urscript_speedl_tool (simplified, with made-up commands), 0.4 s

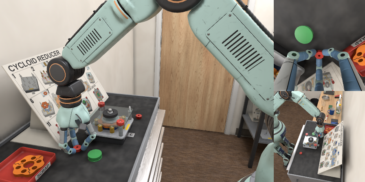R -186 404 540, 0 100 0, -100 0 -2, 19, tips 0 -18 144, 15 9 144, -15 8 144. Base. Camera 1380, 0 37 93, 100 0 0

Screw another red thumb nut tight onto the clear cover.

speedl(in_tool([-0.015, -0.008, -0.096, 0.00, 0.00, -0.57]), a=5)
rq_move(248)
set_thumb([0.000, 0.003, -0.001])
set_index([0.000, 0.000, 0.000])
set_middle([0.000, 0.000, 0.000])
set_base([0.000, 0.000, 0.000])
